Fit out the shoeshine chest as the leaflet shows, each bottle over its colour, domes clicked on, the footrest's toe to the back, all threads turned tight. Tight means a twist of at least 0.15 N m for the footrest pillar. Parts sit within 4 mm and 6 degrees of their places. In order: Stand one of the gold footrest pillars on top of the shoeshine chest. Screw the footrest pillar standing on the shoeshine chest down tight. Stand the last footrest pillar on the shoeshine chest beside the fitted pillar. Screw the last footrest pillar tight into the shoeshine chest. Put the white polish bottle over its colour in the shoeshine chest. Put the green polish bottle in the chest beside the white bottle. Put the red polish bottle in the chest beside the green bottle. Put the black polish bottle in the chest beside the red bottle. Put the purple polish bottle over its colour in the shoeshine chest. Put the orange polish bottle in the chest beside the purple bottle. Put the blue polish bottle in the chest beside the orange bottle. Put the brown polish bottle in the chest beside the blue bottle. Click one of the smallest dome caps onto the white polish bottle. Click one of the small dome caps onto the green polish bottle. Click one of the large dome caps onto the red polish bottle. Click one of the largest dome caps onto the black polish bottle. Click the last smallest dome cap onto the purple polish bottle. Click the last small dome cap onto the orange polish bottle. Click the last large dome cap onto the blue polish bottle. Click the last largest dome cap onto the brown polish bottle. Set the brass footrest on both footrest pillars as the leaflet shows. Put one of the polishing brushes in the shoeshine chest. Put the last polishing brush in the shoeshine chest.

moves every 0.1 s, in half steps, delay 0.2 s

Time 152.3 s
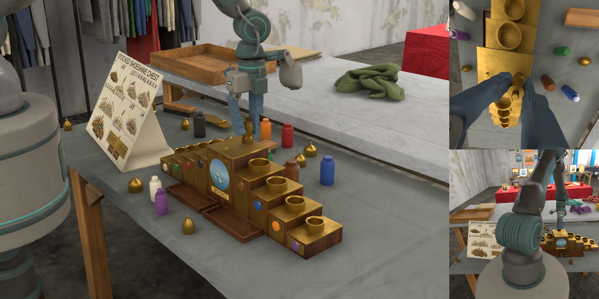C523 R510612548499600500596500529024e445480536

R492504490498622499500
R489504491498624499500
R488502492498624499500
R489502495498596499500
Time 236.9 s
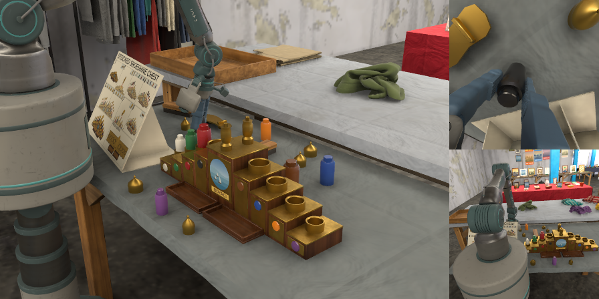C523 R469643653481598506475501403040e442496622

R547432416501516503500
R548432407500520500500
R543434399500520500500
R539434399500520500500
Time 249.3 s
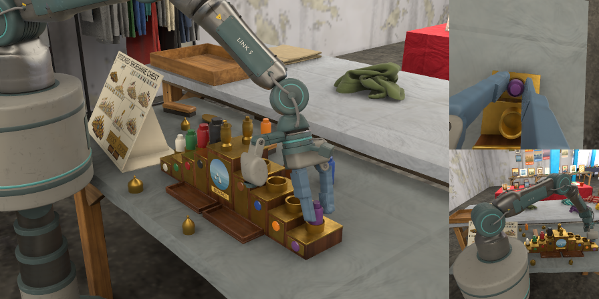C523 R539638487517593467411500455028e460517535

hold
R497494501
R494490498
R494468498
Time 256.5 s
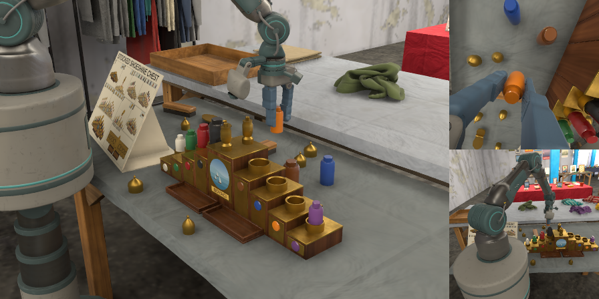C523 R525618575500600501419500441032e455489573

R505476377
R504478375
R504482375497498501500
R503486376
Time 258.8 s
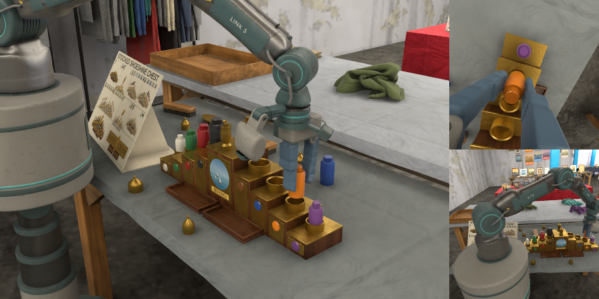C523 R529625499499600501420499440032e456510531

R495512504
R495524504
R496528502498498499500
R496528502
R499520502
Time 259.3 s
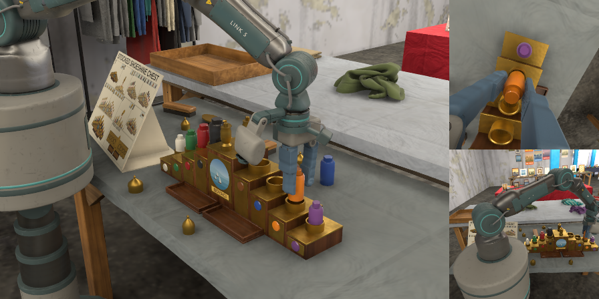C523 R528629500499600501420499440032e457512531

R497510501
R497502501
hold
hold
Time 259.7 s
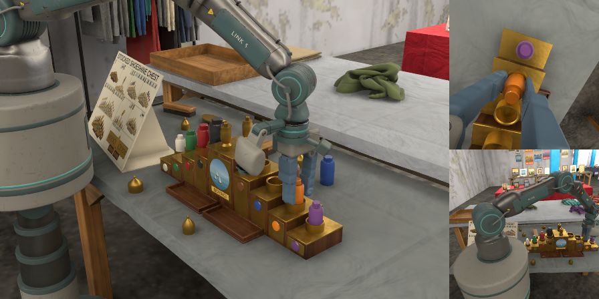C523 R528633500499600500421500439032e457514531

R497498501500500500512
hold
hold
hold
hold
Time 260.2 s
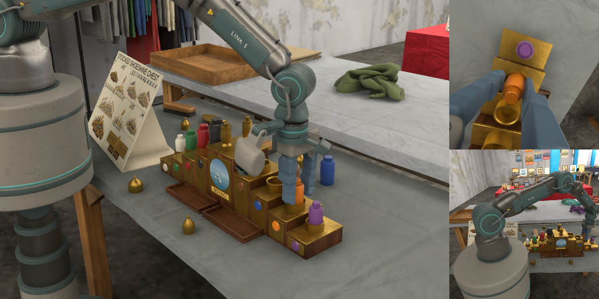C523 R528633500499600500421500439044e457514531

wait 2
R494492498
R494470498
R494440498
R503420514
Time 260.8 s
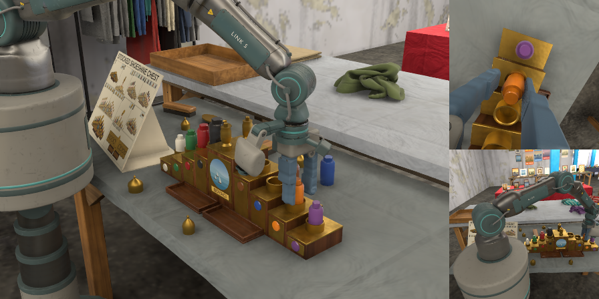C523 R528633499499600500421500439044e457513531

R514416537497502498500
R530434569495502497511
R543464596492502495500
R548492611492500495500
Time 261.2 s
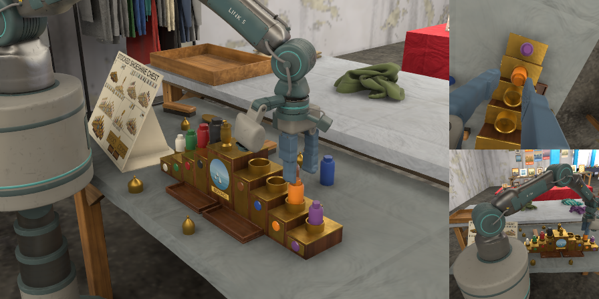C523 R530617504501600499420500440044e455502537

R550502618490500494500
R550506615491502492500
R548512614491502492500
R548520611493502493500
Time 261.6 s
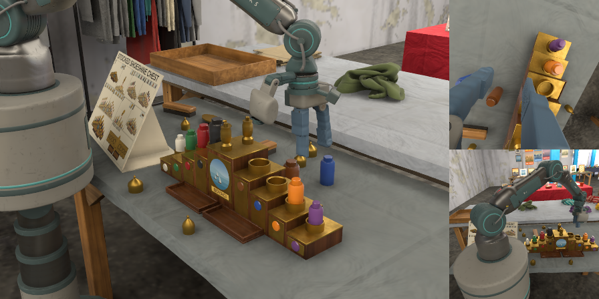C523 R541616527504600492420499440055e460502552

R549528612493500493500
R542538601493500493500
R534544581494500491500
R522544555
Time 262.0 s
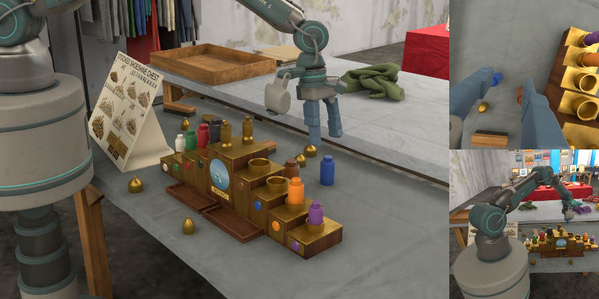C523 R552621551509599486419499441055e465512566

R511542531498500496500
R504532512
hold
hold
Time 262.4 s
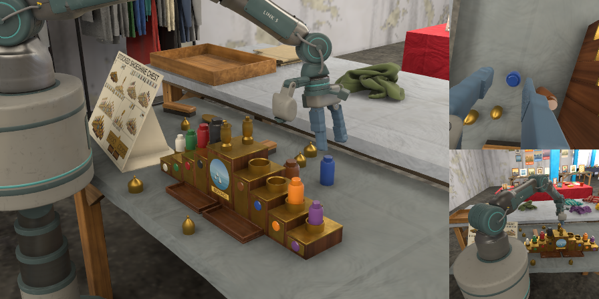C523 R557631561511598482419499442055e467521572

hold
hold
R494534498
R492566497501502498500
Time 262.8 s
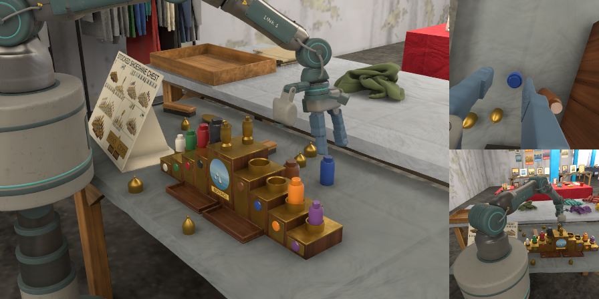C523 R557632561512598483419499442055e467521572

R494576498
R499556502
R500534504
R500516504
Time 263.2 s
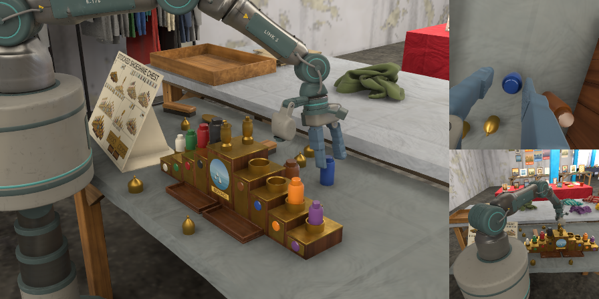C523 R557645560512598483418500443055e468532571

hold
R497498501
R497496501500500500460
R497496501500500500460
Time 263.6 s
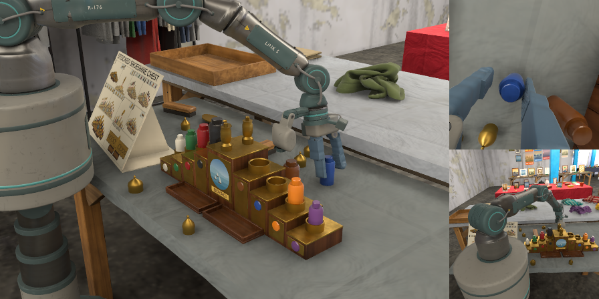C523 R557649561512598483418500442055e469535571

R497496501500500500460
R497496501500500500460
hold
hold
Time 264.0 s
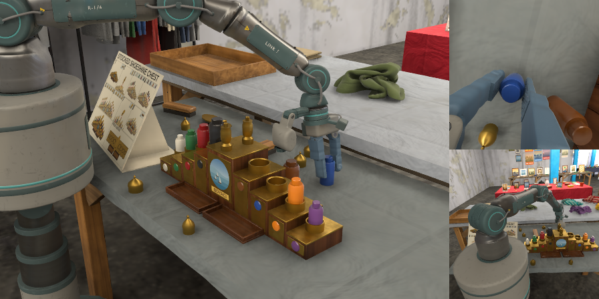C523 R557649561512598483418500442036e469535571

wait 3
R498472499
R497448493
R498424470
R492418442
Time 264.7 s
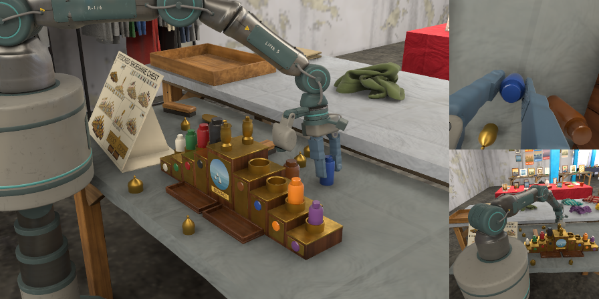C523 R558646561512598483418500442036e468531571

R486416418
R476422404
R463428398500498500500
R451434398
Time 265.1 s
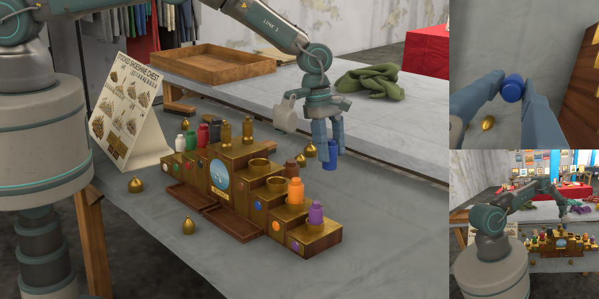C523 R556630547512598483418500442036e465516562

R437440402
R425448409499500502500
R411458417
R402468427
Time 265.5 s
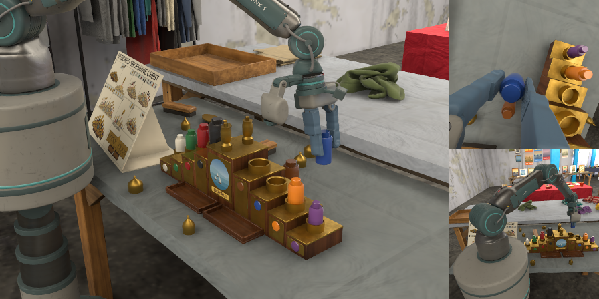C523 R545617526513598484419501441036e458498551

R404488446499498502500
R417506463
R442524479
R468528491
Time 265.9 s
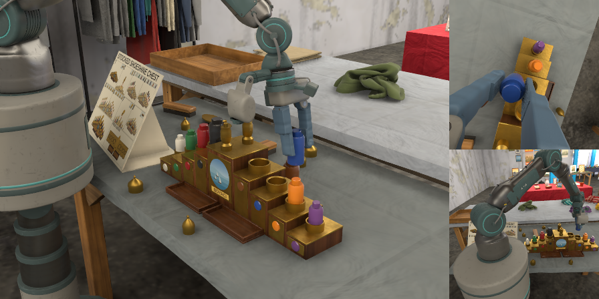C523 R525613513513598484420501440036e449486544

R485520498
hold
R497496501500500500500
hold
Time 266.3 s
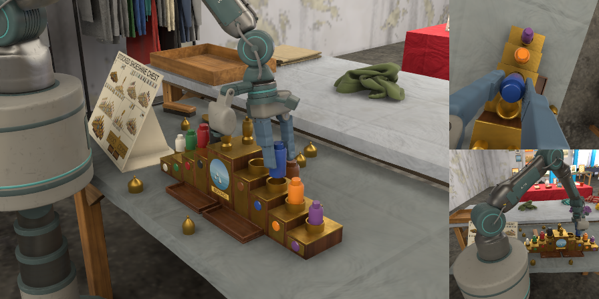C523 R519618511512598483420500440036e449486543

hold
R498502503
R496512502502500501500
R496522502
R497528501
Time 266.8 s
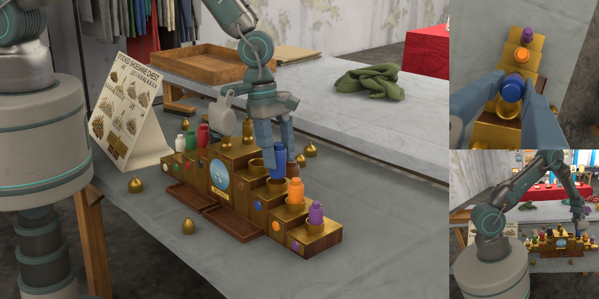C523 R519619511512598484420500440036e449488543

R497526501
R496522502
R496512502
hold
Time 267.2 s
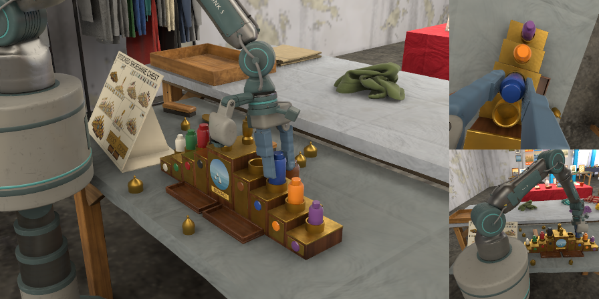C523 R519625511511598484420499440036e452492542

hold
R497498501500500500512
hold
hold
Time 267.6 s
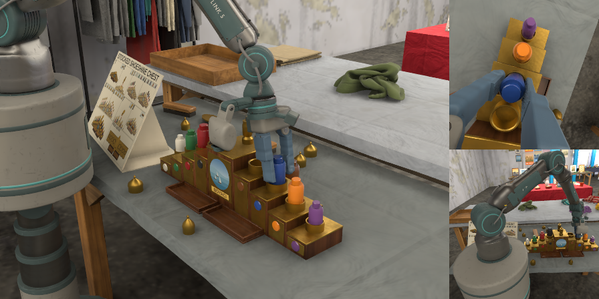C523 R519626511511598484420500440036e452492542

R499498502
R497494501
R496492500
R494470498
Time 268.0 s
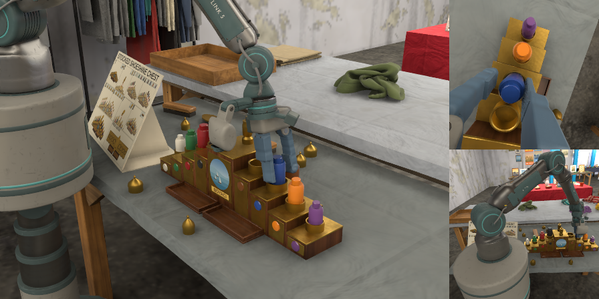C523 R519626511511598484420499440048e452492542

R496440500
R500416514500510500500
R506408539502526501500
R515426574503546502510
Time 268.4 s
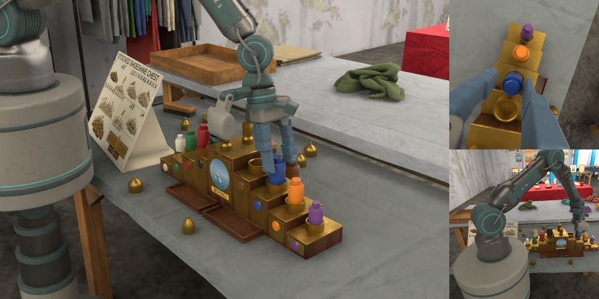C523 R519616512511598484418500443048e448485544

R521458604503566502500
R526490623502578501500
R526508626500580500500
R523530619499576502500
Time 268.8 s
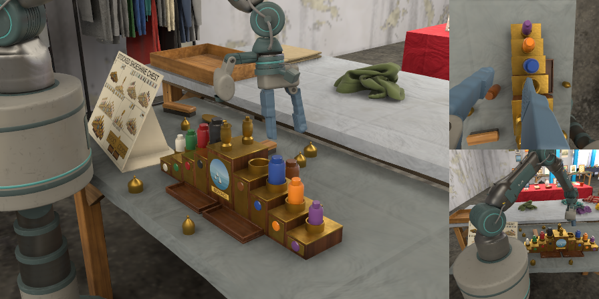C523 R524606531503598482401500483058e449482556

R521554608497570501500
R516572586498556499500
R508580558498538499500
R502574530499520497500
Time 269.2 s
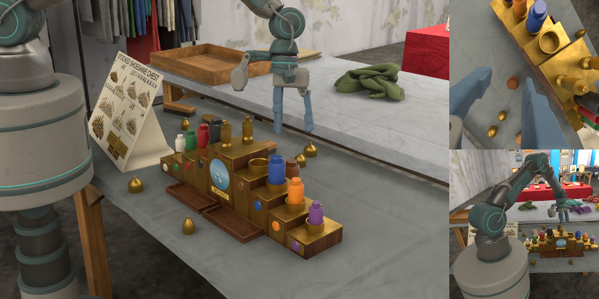C523 R529617553492598481406499533058e458495568

R499560513501508498500
R498536503
R497514501
hold
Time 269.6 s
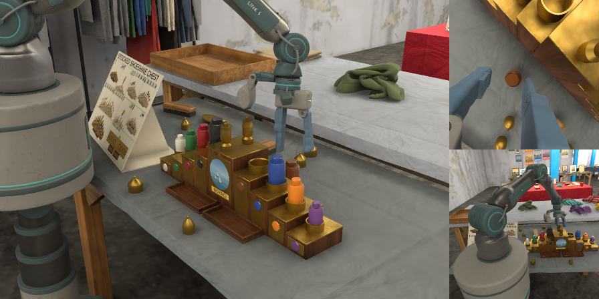C523 R530630557491598481409499542058e463505570

hold
hold
R498532499498500499500
R497564498497500498500
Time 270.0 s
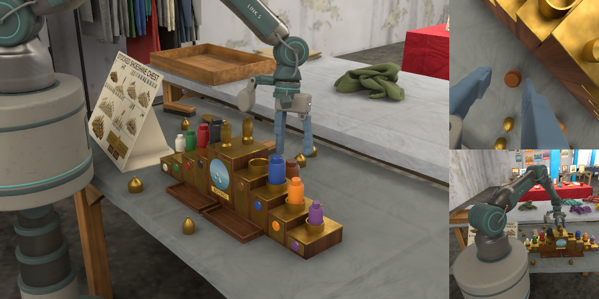C523 R530630558491598482409500542058e463505570

R498574499
R500556500498500499500
R501534498
R500516500
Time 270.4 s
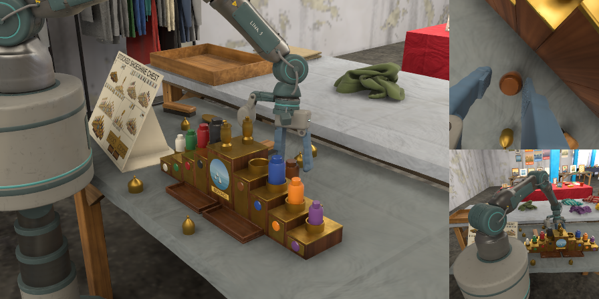C523 R530644557491598480409501542058e466516570

R500502500
hold
R497496501500500500460
R497496501500500500460
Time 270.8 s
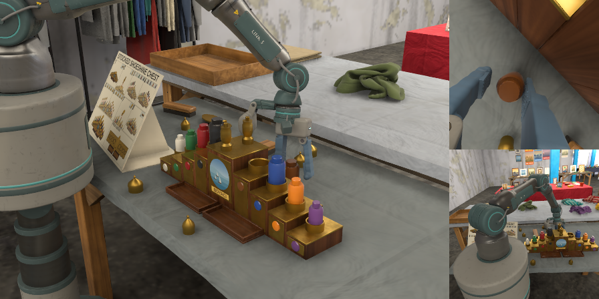C523 R530646557492598480409501542058e466518570

R497498501500500500460
R497498501498500499460
R497498501498500499490
R497498501500500500490
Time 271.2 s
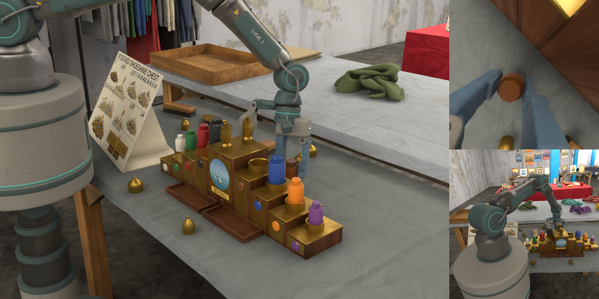C523 R530646557492598480409501542041e466518570

R497498501500500500490
hold
hold
hold
